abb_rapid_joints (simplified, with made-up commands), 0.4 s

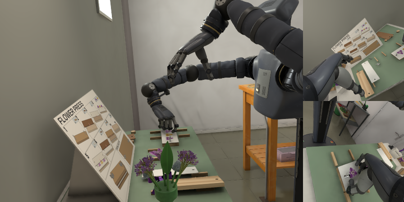R joints 87 21 -96 67 127 -81 -91, 534 -51 25, 0 -1 -100, -65 76 -1, 30, tips 16 17 107, 16 79 108, 6 43 69, -10 41 61, -22 39 56. L joints 114 68 -71 115 88 -98 46, 456 301 321, 0 0 -100, -100 0 0, 96, tips 15 12 123, 21 -106 124, 4 -106 125, -13 -107 122, -28 -104 102. Torso joints 642. Base. Camera 546 1054 423, 5 -98 -21, -100 -3 -8
T_ROB_R: MoveAbsJ [86.8,21.1,-96.0,66.7,127.0,-81.0,-90.6], v10, fine, tool0;
T_ROB_R: g_MoveTo 29.5;
T_ROB_R: Set_thumb [16.0,16.7,106.7];
T_ROB_R: Set_index [15.8,79.2,107.9];
T_ROB_R: Set_middle [6.4,43.3,69.5];
T_ROB_R: Set_ring [-10.2,41.3,61.1];
T_ROB_R: Set_little [-21.7,39.4,55.5];
T_ROB_L: MoveAbsJ [113.6,68.0,-70.9,115.2,88.3,-98.2,46.3], v10, fine, tool0;
T_ROB_L: g_MoveTo 96.0;
T_ROB_L: Set_thumb [15.1,12.0,123.1];
T_ROB_L: Set_index [21.1,-105.7,124.2];
T_ROB_L: Set_middle [4.0,-106.2,125.3];
T_ROB_L: Set_ring [-12.5,-106.9,121.5];
T_ROB_L: Set_little [-28.1,-104.4,102.2];
Set_torso [641.7];
Set_base [0.0,0.0,0.0];

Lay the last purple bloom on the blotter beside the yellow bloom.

T_ROB_R: MoveAbsJ [89.4,22.3,-94.1,69.2,127.5,-81.0,-84.7], v100, fine, tool0;
T_ROB_R: g_MoveTo 29.7;
T_ROB_R: Set_thumb [15.9,15.9,106.6];
T_ROB_R: Set_index [15.8,78.2,107.9];
T_ROB_R: Set_middle [6.4,43.4,73.4];
T_ROB_R: Set_ring [-10.2,41.3,65.4];
T_ROB_R: Set_little [-20.7,39.3,59.5];
